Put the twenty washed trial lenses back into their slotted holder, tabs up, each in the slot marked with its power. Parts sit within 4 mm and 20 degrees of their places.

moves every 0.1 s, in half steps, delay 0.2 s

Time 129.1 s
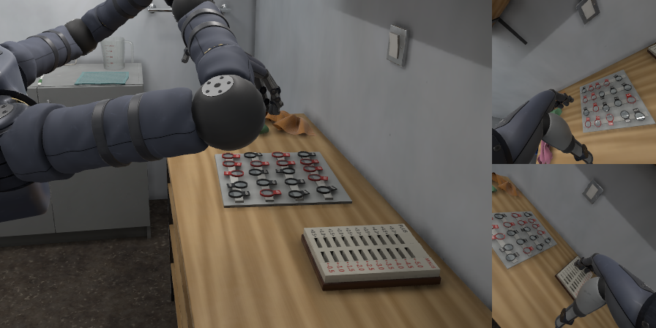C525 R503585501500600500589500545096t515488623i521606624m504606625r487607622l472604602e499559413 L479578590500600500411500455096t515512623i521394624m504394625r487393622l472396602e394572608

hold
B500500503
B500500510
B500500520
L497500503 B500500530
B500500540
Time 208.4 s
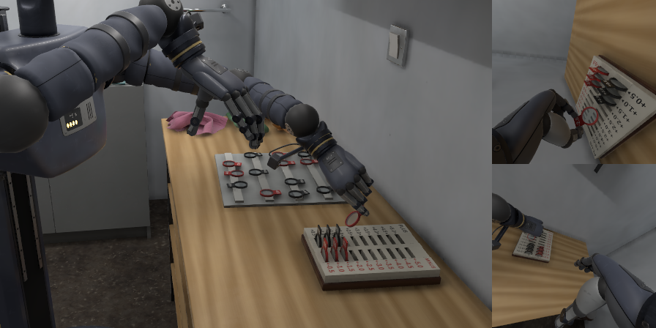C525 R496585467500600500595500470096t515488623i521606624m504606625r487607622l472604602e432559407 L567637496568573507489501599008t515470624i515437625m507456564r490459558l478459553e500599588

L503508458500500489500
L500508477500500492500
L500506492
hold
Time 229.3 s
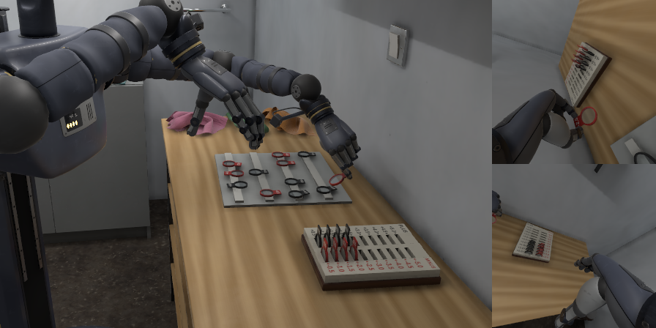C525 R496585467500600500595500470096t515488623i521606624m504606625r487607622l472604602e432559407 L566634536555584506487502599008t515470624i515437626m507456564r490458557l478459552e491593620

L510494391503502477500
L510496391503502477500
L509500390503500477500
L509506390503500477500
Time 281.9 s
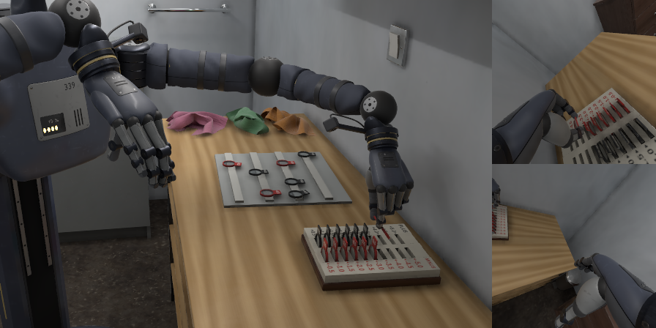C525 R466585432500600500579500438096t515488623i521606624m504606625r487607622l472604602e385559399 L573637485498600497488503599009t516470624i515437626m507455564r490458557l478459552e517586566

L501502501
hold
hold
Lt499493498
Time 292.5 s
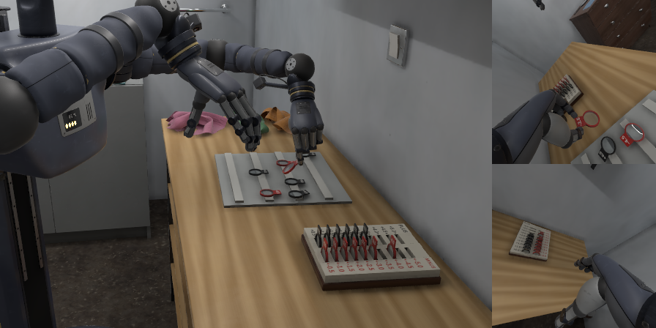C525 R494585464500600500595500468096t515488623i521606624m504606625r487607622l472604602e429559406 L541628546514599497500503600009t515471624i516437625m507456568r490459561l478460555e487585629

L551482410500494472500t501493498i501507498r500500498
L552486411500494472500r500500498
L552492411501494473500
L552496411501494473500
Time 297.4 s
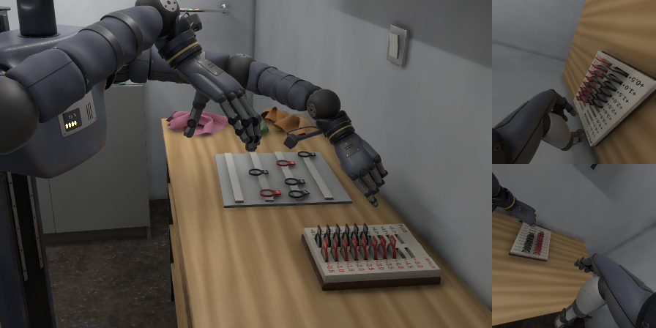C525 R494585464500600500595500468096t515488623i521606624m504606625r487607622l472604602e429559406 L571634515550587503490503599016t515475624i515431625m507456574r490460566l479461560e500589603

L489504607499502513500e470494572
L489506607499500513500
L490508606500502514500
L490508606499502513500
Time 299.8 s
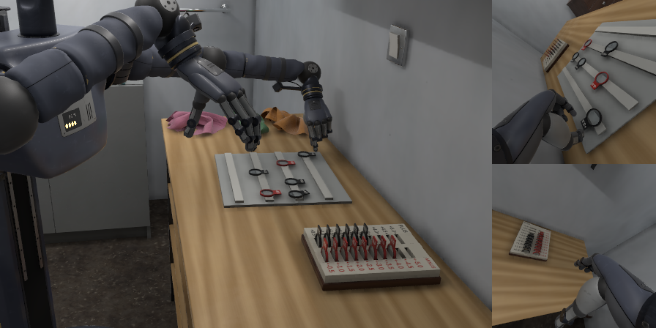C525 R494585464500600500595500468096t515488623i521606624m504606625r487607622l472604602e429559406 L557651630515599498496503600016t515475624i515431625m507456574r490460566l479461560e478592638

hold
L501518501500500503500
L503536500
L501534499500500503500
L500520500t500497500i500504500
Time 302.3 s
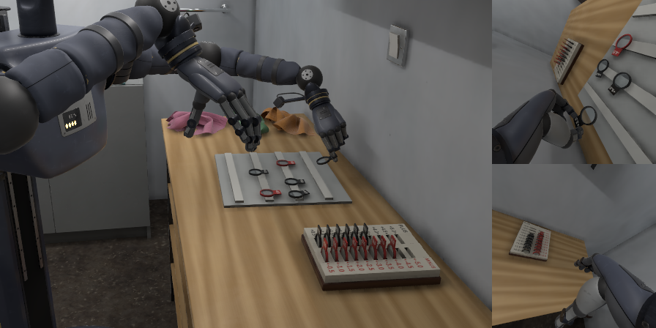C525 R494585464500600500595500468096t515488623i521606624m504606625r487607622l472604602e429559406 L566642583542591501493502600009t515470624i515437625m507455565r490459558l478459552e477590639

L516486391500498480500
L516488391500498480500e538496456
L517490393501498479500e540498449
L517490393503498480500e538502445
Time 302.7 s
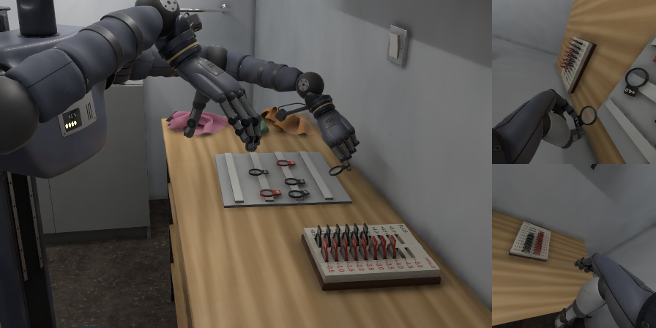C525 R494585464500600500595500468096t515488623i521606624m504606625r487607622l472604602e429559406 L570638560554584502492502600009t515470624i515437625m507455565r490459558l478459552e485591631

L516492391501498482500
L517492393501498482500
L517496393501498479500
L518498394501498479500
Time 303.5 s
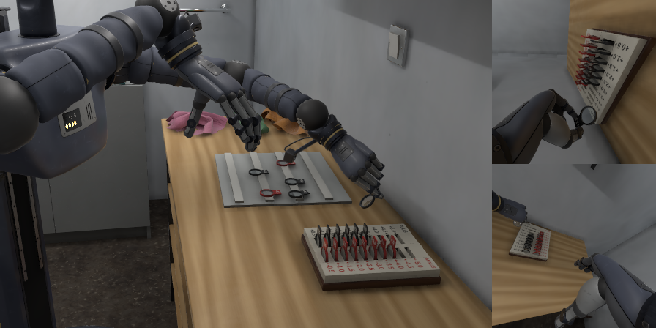C525 R494585464500600500595500468096t515488623i521606624m504606625r487607622l472604602e429559406 L579636513575566507490502599009t515470624i515437625m507455565r490459558l478459552e499598598

L507516459501500490500
L503516480
L501510496
hold
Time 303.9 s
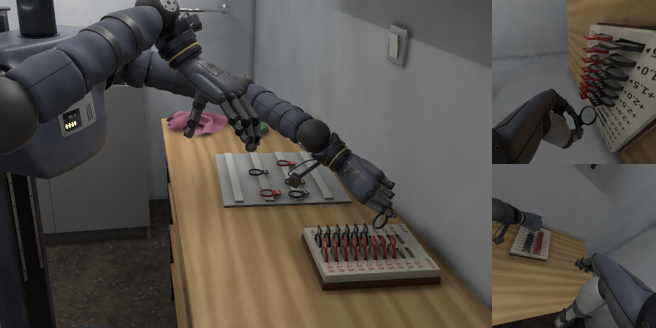C525 R494585464500600500595500468096t515488623i521606624m504606625r487607622l472604602e429559406 L581639500580559508489501599009t515470624i515437625m507455565r490459558l478459552e500602588

hold
hold
hold
L503520500
L503538497499498499500
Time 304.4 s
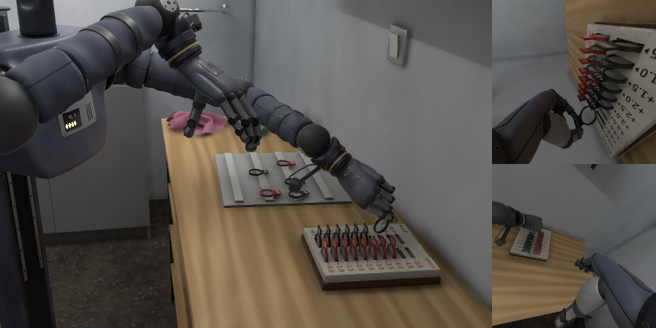C525 R494585464500600500595500468096t515488623i521606624m504606625r487607622l472604602e429559406 L581639500580559508490501599009t515470624i515437625m507455565r490459558l478459552e500602588

L500536497
L499518499
L494506500
L490500499
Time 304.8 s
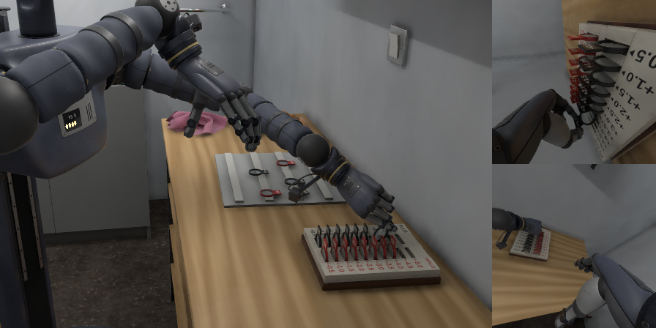C525 R494585464500600500595500468096t515488623i521606624m504606625r487607622l472604602e429559406 L582646500581559508489502599009t515470624i515437625m507455565r490459558l478459552e499606586

L486494500
L482492499
L479494499
L477498497t500495499i501505499r500499500
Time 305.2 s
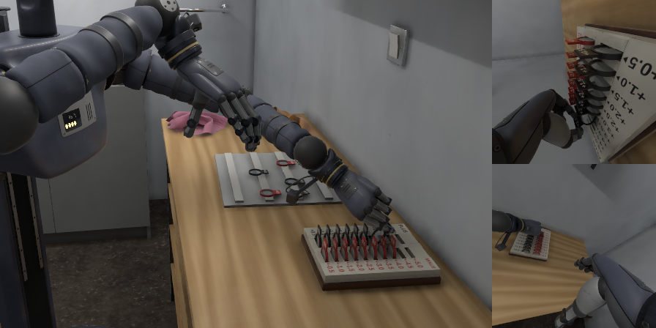C525 R494585464500600500595500468096t515488623i521606624m504606625r487607622l472604602e429559406 L579645499581559508489502599009t515470624i515437625m507455565r490459558l478459552e498607588

L477504497t500498500i500502500
L480508497t500501500i500499500r500501500
L487504499t500502500i500498500r500501500
Lt500503500i500497500
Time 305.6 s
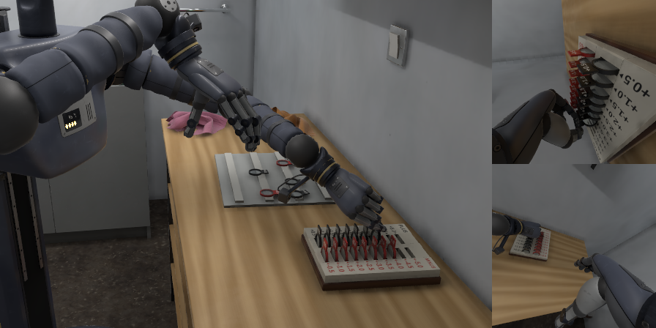C525 R494585464500600500595500468096t515488623i521606624m504606625r487607622l472604602e429559406 L574646499581559508489502599010t515471624i515436626m507455565r490458558l478459552e497609589

Lt500503500i500497500
Li500497500m500500502r500500502l500500502
Li500497500m499499504r500502503l500500503
L500498500m499501507r500501505l500501503
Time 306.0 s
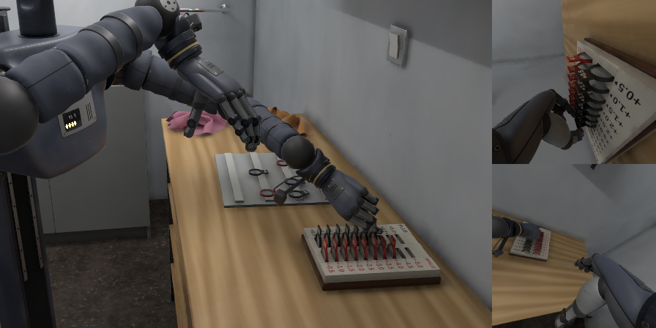C525 R494585464500600500595500468096t515488623i521606624m504606625r487607622l472604602e429559406 L573646499581559508489502599015t515474624i515433626m507455565r490459558l478459552e497609590

L497482503500500506500m500502505r500500504l500500503
L496464510500500511500t500501500m500501504r500499503l501502504e511460514
L489448534497500523500m500500502r500499503
L477442559496500533500m500500502r500500502l501501503
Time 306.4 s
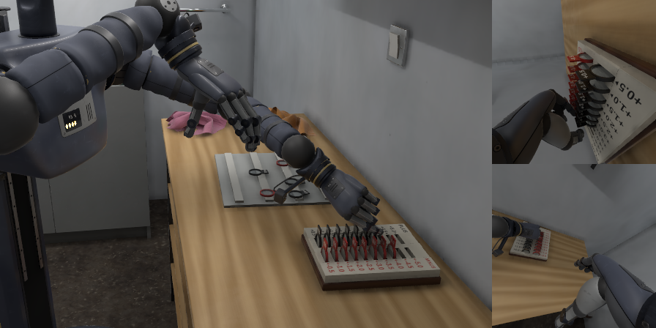C525 R494585464500600500595500468096t515488623i521606624m504606625r487607622l472604602e429559406 L573643499579561508489502599016t515475624i515431626m506457571r490460563l478459556e499605591

L470456581494500540500m500500502r500500502
L465474592496502541500
L462490598496500541500
L460500599494500540500
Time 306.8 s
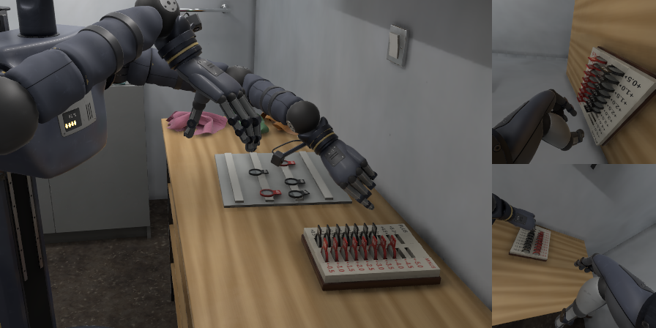C525 R494585464500600500595500468096t515488623i521606624m504606625r487607622l472604602e429559406 L567634512563578506488502599017t515475624i515431626m506457574r490460566l479461560e498595606

L460510602496500538500
L460516605496500538500
L460524602496500538500
L462532600496500538500
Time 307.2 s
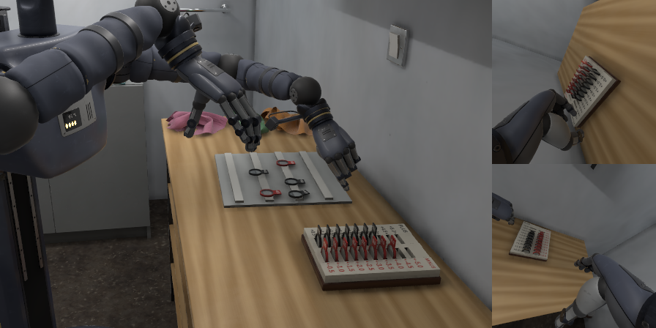C525 R494585464500600500595500468096t515488623i521606624m504606625r487607622l472604602e429559406 L558635533539592503488502599017t515475624i515431626m506457574r490460566l479461560e491593622

L465540598496500538500
L466544590496500538500
L474544571496500533500
L484540549497500525500
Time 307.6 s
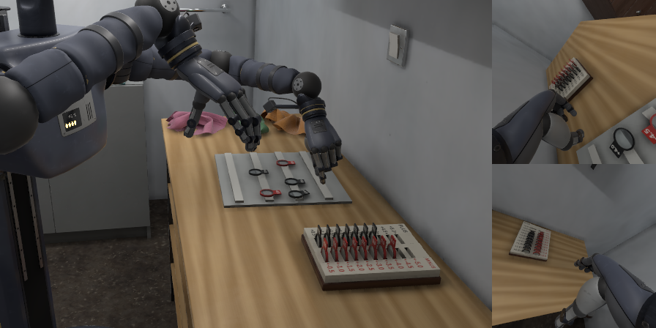C525 R494585464500600500595500468096t515488623i521606624m504606625r487607622l472604602e429559406 L548644557509600499487503599017t515475624i515431626m506457574r490460566l479461560e483594632

L491530528499500518500
L496520510500500511500e506500494
L499510501500500506500
hold
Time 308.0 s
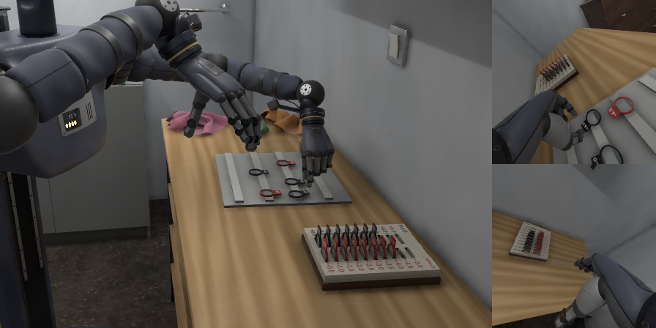C525 R494585464500600500595500468096t515488623i521606624m504606625r487607622l472604602e429559406 L545651564494600497487503599017t515475624i515431626m506457574r490460566l479461560e482596633

hold
hold
L500500500
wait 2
L472504491t501495500i500506500
L445508484
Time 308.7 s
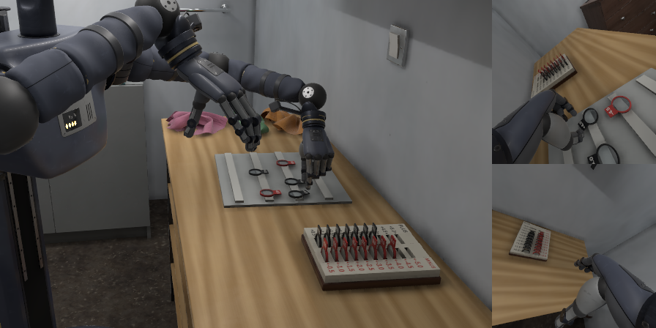C525 R494585464500600500595500468096t515488623i521606624m504606625r487607622l472604602e429559406 L545651564494600497487503599017t515475624i515431626m506457574r490460566l479461560e482596632

L438518483t500496500i500506500
L452526486t500501500i500502499
L473526490t500496499i500506498m500500499r500500499l500500499
L493520496500502500500t500498500i500501500m499500500r500501500l500501500
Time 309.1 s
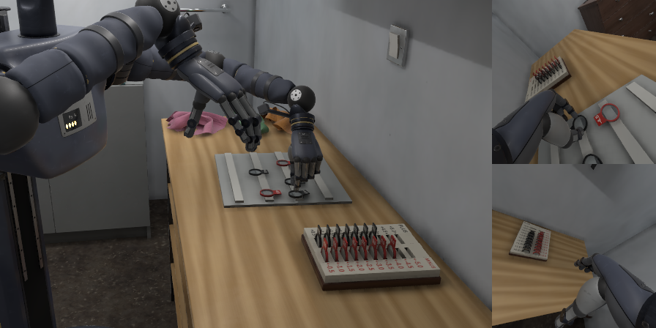C525 R494585464500600500595500468096t515488623i521606624m504606625r487607622l472604602e429559406 L535654561494600497487502599009t515471624i515437626m506457574r490460566l479461560e478596637

L506512500t500498500i500502500m499500500r500500499l500500499
L510504501t500495499i500505499m500500497r500499498l500499498
L513500501t500500501i500499500m500500501r500500501l500499500
L511498503t500501501r500500501l500500501
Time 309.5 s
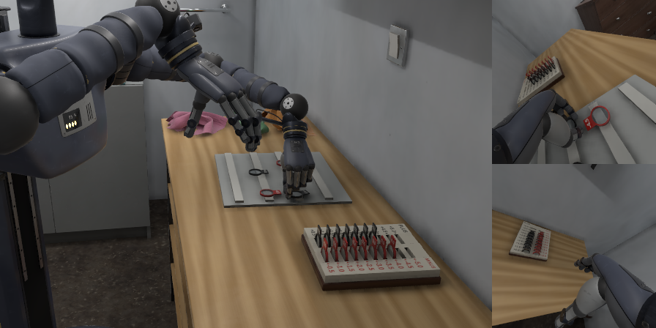C525 R494585464500600500595500468096t515488623i521606624m504606625r487607622l472604602e429559406 L533657560494600497488502599006t515469624i516440625m506457574r490460565l479461559e478597637

L504492501m500500502
L500484500500498500500t500505500i499494501
L508474503500488500500t500507500i499492501
L520470506500476500500i499493500
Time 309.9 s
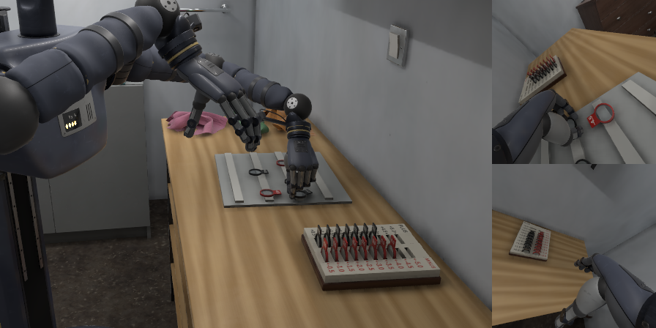C525 R494585464500600500595500468096t515488623i521606624m504606625r487607622l472604602e429559406 L535656560494600497487502599008t515470625i516438625m506457575r490460566l478461559e479597636

L530480510500470500500
L535490513500470500500
L542496514500470500500
L545498514500472500500
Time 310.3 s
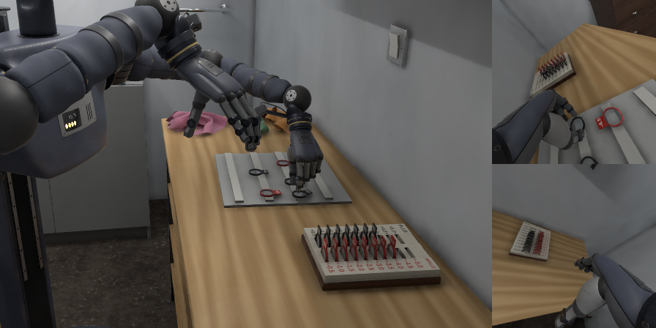C525 R494585464500600500595500468096t515488623i521606624m504606625r487607622l472604602e429559406 L541651562494600496468502595016t515475625i515431625m506457575r490460566l478461559e478595638

L528498509500484500500
hold
hold
hold
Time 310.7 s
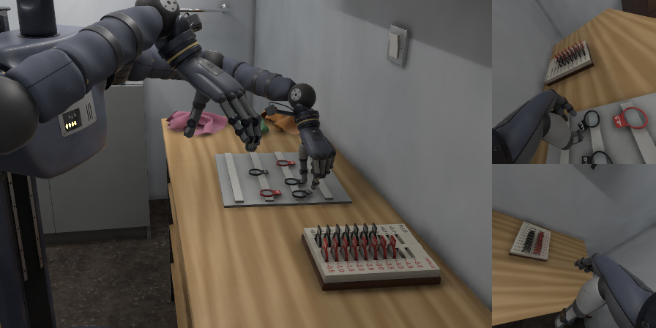C525 R494585464500600500595500468096t515488623i521606624m504606625r487607622l472604602e429559406 L547651564495600495456502590017t515475625i515431625m506457575r490460566l478461559e479595637

hold
L500520503499490501500
L499536504499482501500e493500507
L497534503499486501500
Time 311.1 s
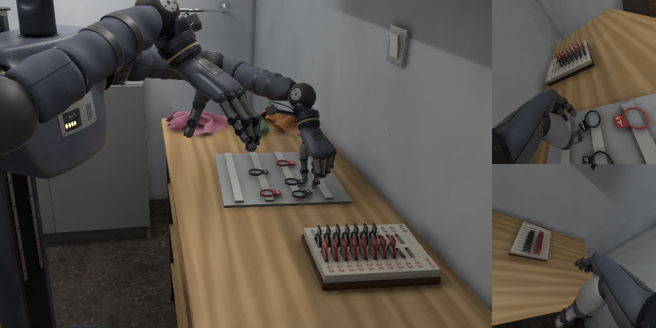C525 R494585464500600500595500468096t515488623i521606624m504606625r487607622l472604602e429559406 L547652564495600494454503589017t515475625i515431625m506457575r490460566l478461559e478595637

L500518500t500494500i500504500
L500508500501498499500t500493500
Li500505500
Lt500499500i500503500
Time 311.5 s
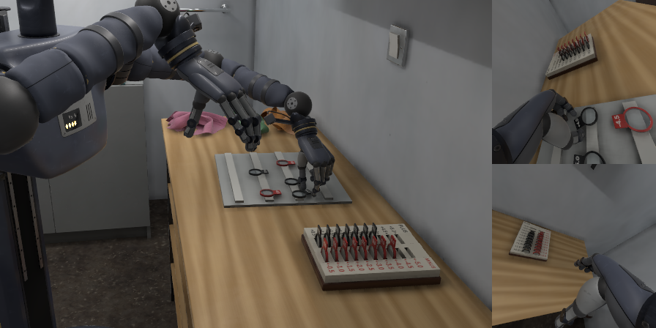C525 R494585464500600500595500468096t515488623i521606624m504606625r487607622l472604602e429559406 L547657565495600493448503585013t515473625i515433625m506457574r490460566l478461559e478595638

Lt500495499i500505499m500500499r500500499l501500499
Lt501492498i501507498m500500497r500500497l501500497
L500498500501500499500i501506498m500500497
L500492497501500496500t500492498i501507499m500500497r500500497l500500497
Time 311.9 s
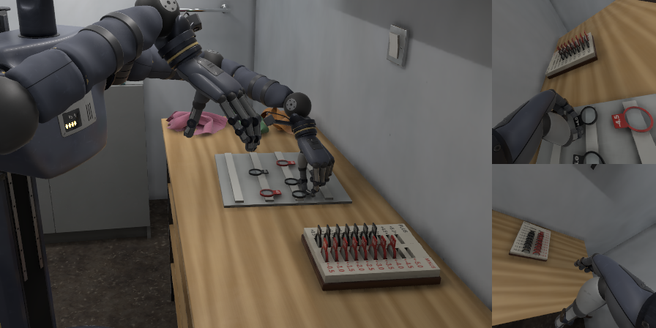C525 R494585464500600500595500468096t515488623i521606624m504606625r487607622l472604602e429559406 L547657565495600494448503585008t515469625i515436625m506457573r490460565l479461558e478595638

L501482493503502494500m500500497r500500497l500500498
L507468482506504489500i501507498m500500497l500500498
L516456467510506482500m500500497r500500497l501499498
L527446445514510477500
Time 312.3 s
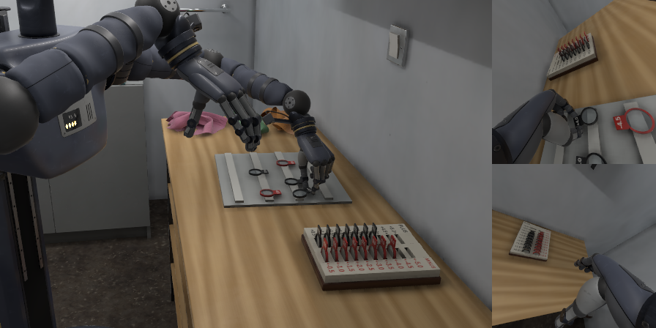C525 R494585464500600500595500468096t515488623i521606624m504606625r487607622l472604602e429559406 L548654563500600497449503586007t515469625i515436626m506456569r490460561l479461555e478594637

L537440426514512475500t501492498m500500497r500499498l500499498
L542442418514514472500
L545450415514516472500
L545456412511516472500m500499499r499499499
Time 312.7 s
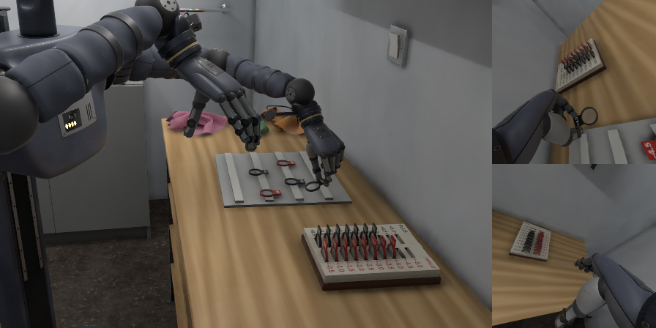C525 R494585464500600500595500468096t515488623i521606624m504606625r487607622l472604602e429559406 L557640547522597507459502591007t515469625i515436625m506456566r490459558l479459553e486592629

L547460411510516470500e542486429
L547464411510516470500
L550468411510516470500
L550478408510516470500
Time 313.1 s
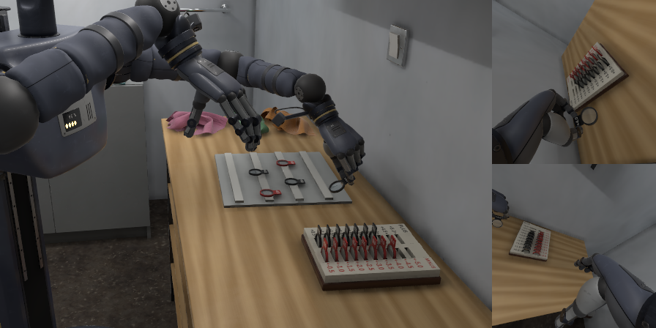C525 R494585464500600500595500468096t515488623i521606624m504606625r487607622l472604602e429559406 L568632528542590511471502596008t515468625i515436625m506456565r490459558l478459552e496590613

L551486407507518467500
L550502411506518466500
L547516417506516466500
L535534436504512473500
